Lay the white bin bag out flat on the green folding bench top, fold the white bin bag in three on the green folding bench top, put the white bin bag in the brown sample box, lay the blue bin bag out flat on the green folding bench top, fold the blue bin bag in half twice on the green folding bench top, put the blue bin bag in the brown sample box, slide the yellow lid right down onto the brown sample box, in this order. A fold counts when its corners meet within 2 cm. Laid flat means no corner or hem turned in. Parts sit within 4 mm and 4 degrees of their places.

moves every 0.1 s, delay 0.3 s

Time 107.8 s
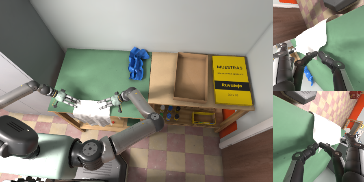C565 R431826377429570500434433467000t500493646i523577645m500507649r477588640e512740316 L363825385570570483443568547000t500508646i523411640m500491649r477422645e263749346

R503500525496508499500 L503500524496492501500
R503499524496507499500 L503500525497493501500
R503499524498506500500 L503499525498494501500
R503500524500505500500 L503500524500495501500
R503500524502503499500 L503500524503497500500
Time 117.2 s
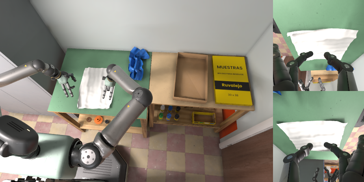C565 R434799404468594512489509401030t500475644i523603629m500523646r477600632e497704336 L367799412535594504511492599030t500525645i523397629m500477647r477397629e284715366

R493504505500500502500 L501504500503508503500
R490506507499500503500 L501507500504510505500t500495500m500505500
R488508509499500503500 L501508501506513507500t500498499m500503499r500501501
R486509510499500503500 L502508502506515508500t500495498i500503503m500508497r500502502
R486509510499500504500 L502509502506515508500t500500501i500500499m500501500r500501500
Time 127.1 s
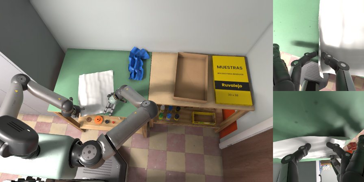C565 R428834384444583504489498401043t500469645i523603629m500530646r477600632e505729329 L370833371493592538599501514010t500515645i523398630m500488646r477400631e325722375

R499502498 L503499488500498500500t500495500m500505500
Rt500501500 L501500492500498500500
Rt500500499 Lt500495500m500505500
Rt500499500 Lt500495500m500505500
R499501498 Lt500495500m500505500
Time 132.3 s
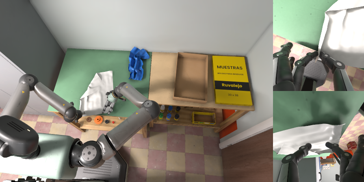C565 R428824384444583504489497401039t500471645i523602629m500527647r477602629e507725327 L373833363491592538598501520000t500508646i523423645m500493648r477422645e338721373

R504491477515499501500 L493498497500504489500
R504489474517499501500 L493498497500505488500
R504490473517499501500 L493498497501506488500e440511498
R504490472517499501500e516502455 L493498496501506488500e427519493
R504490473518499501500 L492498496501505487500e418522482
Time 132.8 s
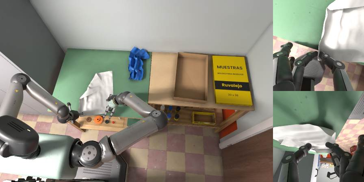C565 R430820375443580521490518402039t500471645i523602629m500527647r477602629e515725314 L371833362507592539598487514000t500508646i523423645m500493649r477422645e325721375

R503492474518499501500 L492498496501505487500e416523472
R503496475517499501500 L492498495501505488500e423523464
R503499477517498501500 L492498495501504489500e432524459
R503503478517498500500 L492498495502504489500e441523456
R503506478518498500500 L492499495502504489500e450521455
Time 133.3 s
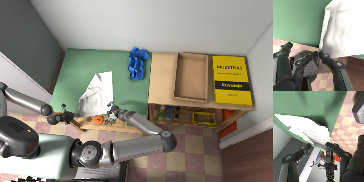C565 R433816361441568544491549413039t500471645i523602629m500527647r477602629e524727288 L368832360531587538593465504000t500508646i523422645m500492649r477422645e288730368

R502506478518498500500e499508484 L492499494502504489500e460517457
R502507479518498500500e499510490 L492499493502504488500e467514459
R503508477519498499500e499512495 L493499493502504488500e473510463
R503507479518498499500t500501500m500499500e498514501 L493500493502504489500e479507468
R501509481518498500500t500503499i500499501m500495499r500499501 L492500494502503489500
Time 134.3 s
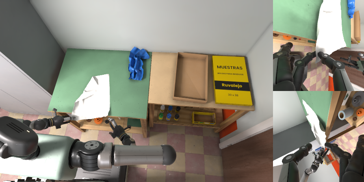C565 R436822341437528573496592462035t500472644i523603629m500525646r477603629e523738275 L360831354567564537572431489000t500507646i523422645m500492649r477422645e248744329

R497519494516500498500 L492501492499502489500
R497516495514500498500 L494500494499502491500
R498511496510501499500e487524497 L495500495500501494500e497503492
R498507497506501500500e492515493 L497500496500501496500e497503492
hold
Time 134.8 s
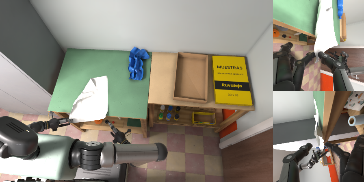C565 R435831337437508577499599490035t500472645i523602630m500525646r477602630e515760281 L357831350579550534557419487000t500507646i523422645m500492649r477422645e244743322

hold
hold
hold
hold
hold
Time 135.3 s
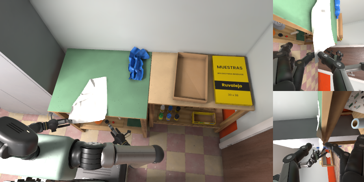C565 R434835336438500578500600500036t500472645i523602630m500526646r477601630e511767279 L355831349583545533551415487000t500507646i523422645m500492649r477422645e243744319

R501500499
hold
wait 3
R499499500500500498500
R497499502500500495500
R494498504500501491500
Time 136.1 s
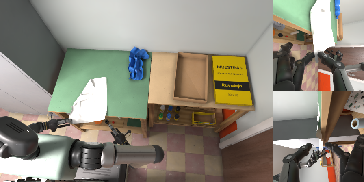C565 R434835336438500578500600500036t500472645i523602630m500526646r477601630e511767279 L355831349583545533552415487000t500507646i523422645m500492649r477422645e243744319

R492498506499502488500
R491497508498502485500
R489497508498501483500
R488497508498501483500
R488497509498502483500
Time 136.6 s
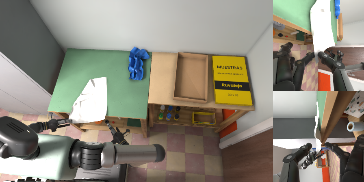C565 R432835338440508579512599499036t500472645i523602630m500526646r477601630e513764280 L355831349583545533552415487000t500507646i523422645m500492649r477422645e243744319

R489497510498501484500
R490498511498500486500
R492499513498499487500
R493500515498499489500
R494500515498498492500e499497514
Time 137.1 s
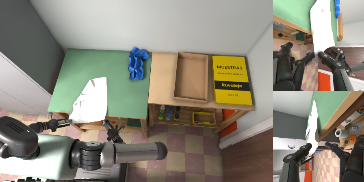C565 R426834343448529580543590495036t500472645i523602630m500526646r477601630e515760282 L355831349583545533552415487000t500507646i523422645m500492649r477422645e243744319

R494500513498498494500e499497513
R496500509498499495500
R498500505
R499500502499499499500
hold
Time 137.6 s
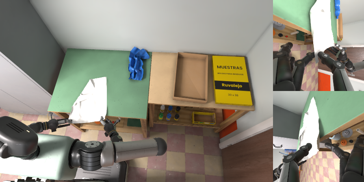C565 R422834351452541577559580494036t500472645i523602630m500526646r477601630e515758288 L355831349583545533552415487000t500507646i523422645m500492649r477422645e243744319

hold
hold
Rt500505500m500498501
Rt500506500m500496501
Rt500506499
Rt500506500m500494500
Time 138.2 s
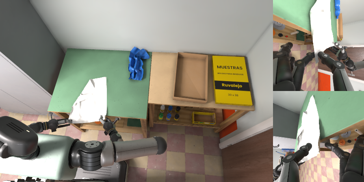C565 R421835353452544576561579493036t500472645i523602630m500526646r477601630e515758289 L355831349583545533552415487000t500507646i523422645m500492649r477422645e243744319

Rt500506500m500494500
R500499499t500505500m500494500
Rt500506500m500494500
Rt500506500m500494500
Rt500505500m500494500
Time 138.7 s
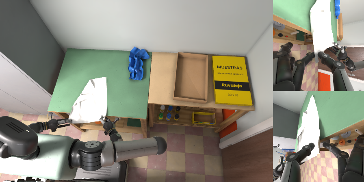C565 R421835353452544576561579493020t500481645i523602630m500519647r477601630e515758289 L355831349583545533552415487000t500507646i523422645m500492649r477422645e243744319

Rt500505500m500494500
Rt500505500m500494500
Rt500505500m500494500
Rt500505500m500495500
Rt500503499i500500499m500495498r500501499
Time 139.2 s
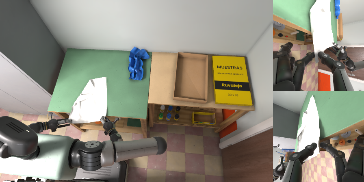C565 R421835353452544576561579493005t500488645i523602630m500510647r477601630e515758289 L355831349583545533552415487000t500507646i523422645m500492649r477422645e243744319

Rt500507497i500497502m500489495r500498502
Rt500508497i500495504m500488495r500495504
Ri500495504r500494505
Ri500497502r500494505
Ri500498501r500494504
Rr500496503
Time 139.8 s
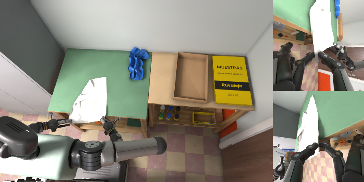C565 R421835353452544576561579493000t500490646i523596635m500507648r477599632e515758289 L355831349583545533552415487000t500507646i523422645m500492649r477422645e243744319

Ri500502499
Rr500497502
Rr500498501
hold
Rr500498501
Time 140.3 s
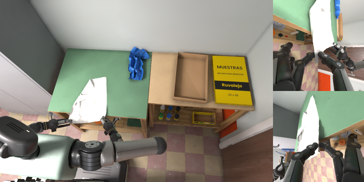C565 R421835353452544576561579493000t500490646i523588641m500508648r477592638e515758289 L355831349583545533552415487000t500507646i523422645m500492649r477422645e243744319

Ri500501499r500497502
Rr500496502
hold
Rr500498501
Rr500497501
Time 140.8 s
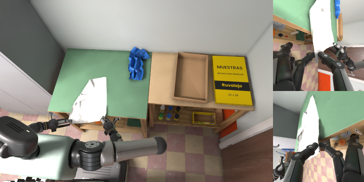C565 R421835353452544576561579493000t500491646i523589640m500508648r477588640e515758289 L355831349583545533552415487000t500507646i523422645m500492649r477422645e243744319

hold
hold
hold
hold
hold
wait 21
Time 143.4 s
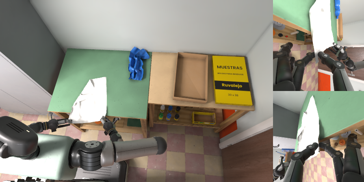C565 R421835353452544576561579493000t500491646i523587641m500508648r477582643e515758289 L355831349583545533552415487000t500507646i523422645m500492649r477422645e243744319

hold
hold
hold
hold
hold
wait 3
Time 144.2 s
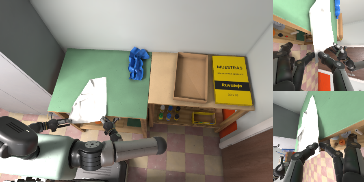C565 R421835353452544576561579493000t500491646i523587641m500508648r477582643e515758289 L355831349583545533552415487000t500507646i523422645m500492649r477422645e243744319

hold
hold
hold
hold
hold
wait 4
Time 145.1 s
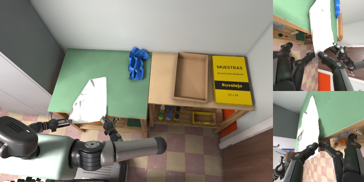C565 R421835353452544576561579493000t500491646i523587641m500508648r477582643e515758289 L355831349583545533552415487000t500507646i523422645m500492649r477422645e243744319

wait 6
R501498500499500502500t500509496m500486494 L500498500499499499500
R501497500497500504500t500512494m500481490r500499501 L500497501497498497500
R501495501495499507500t500513494i500503498m500480490r500497502 L500496502495497495500
R502493502492499510500i500502498 L500495503493495494500
R503491503490498512500r500497502 L500494503491494493500
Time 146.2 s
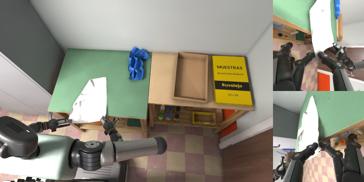C565 R422834353452544576560580492000t500491646i523587641m500508648r477582643e515757289 L355830349583545533551415488000t500507646i523422645m500492649r477422645e243744319

R502490504489498513500i500502499r500498501 L500493503490494492500
R502490504488498514500 L500492504490494491500
R502490503488498515500 L500492505491494491500
R503490504489498514500r500499500 L499493505491493491500
R503490504489497514500 L500493504490493491500
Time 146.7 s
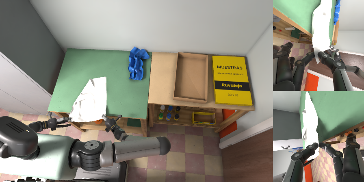C565 R422830355441545567542588478000t500491646i523586642m500508648r477579645e519749288 L355827351585539535539408507000t500507646i523422645m500492649r477422645e243744319

R503491503489497514500 L500493504490494491500
R502491504489498514500 L500492504490494491500
R502490504489498514500 L500492504490494492500
R502489504489498513500 L500491505490494492500
R503486507488499510500 L501488507489494494500
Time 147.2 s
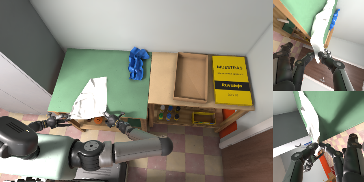C565 R424825357426540554519589459000t500491646i523588641m500507648r477577645e521742286 L355823355587531539521406528000t500507646i523422645m500492649r477422645e243745318

R503483509487500507500 L501484509487495496500
R503478512487502503500 L502479513485496499500
R503474515487503499500 L503476516484497501500
R503471517487503497500 L503473517483498502500
R503471517486503496500 L503472518482499503500
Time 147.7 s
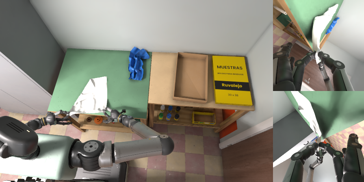C565 R425819360418536545503581441000t500491646i523588641m500507648r477577645e522739286 L356818358586529542507412548000t500507646i523422645m500492649r477422645e242743317

R503472517486503496500 L503472518482499503500
R503471517486503497500 L503472518482498502500
R503470517487503497500e499486516 L503471518483498503500
R503469516487503497500 L503470518483499503500
R503467515487503497500 L503468518485499503500
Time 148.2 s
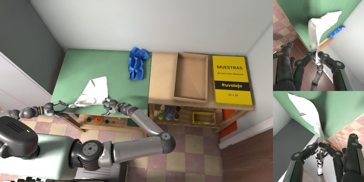C565 R427803371424553538503560420000t500491646i523588641m500507648r477577645e523732287 L358803369583546532507436576000t500507646i523422645m500492649r477422645e239732315

R503465514487503498500 L504465519486499504500
R503463513488503499500 L504463519487500504500e510485525
R503462511488502500500 L504462518488500504500
R503461511488503500500 L505461519488500504500
R502462511488503500500 L505462518489500504500
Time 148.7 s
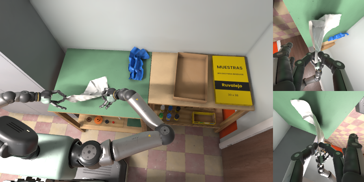C565 R428787379428564528500541409000t500491646i523588641m500507648r477577645e522725296 L359787379579557520507459591000t500507646i523422645m500492649r477422645e241726323

R502462510489503500500 L504461517490500504500
R502461508490503500500 L504461514490500504500
R502462504492502500500 L503462510492501503500
R501462501494502500500e494482510 L503462507494501502500e515480516
R501461499495502500500 L503462505495500502500
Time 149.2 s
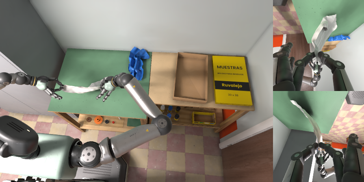C565 R430767385430569517495519402000t500491646i523588641m500507648r477577645e519717306 L361767389575566506509480598000t500507646i523422645m500492649r477422645e248718336

R501463498496502501500 L502463503496500502500
R500465498496502501500 L501465502497501502500
R500470498497501500500 L502470502497501502500
R500478499498501500500 L502478502
R500486499 L501486501499500501500
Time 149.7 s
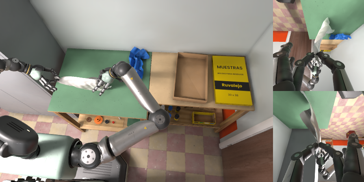C565 R431744387430570512490507401000t500491646i523588641m500507648r477577645e516709310 L362744394572570497510494599000t500507646i523422645m500492649r477422645e255708344

R500494498499500500500 L500494499
hold
hold
R499499499 L499499499
hold
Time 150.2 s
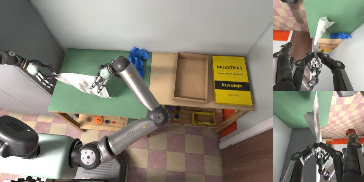C565 R432736387430571511489504401000t500491646i523588641m500507648r477577645e515704312 L363736395570571495511496599000t500507646i523422645m500492649r477422645e259702346

hold
hold
hold
hold
hold
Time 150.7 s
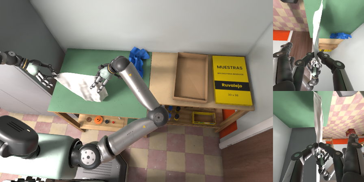C565 R432736387430571510489503401000t500491646i523588641m500507648r477577645e515704312 L363736395570571495511496599000t500507646i523422645m500492649r477422645e259702346

hold
hold
hold
hold
hold
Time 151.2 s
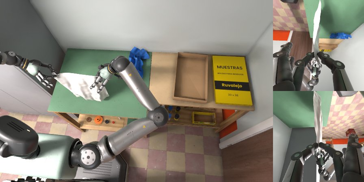C565 R432736387430571510489503401000t500491646i523588641m500507648r477577645e515704312 L363736395570571495511496599000t500507646i523422645m500492649r477422645e259702346

hold
hold
hold
hold
hold
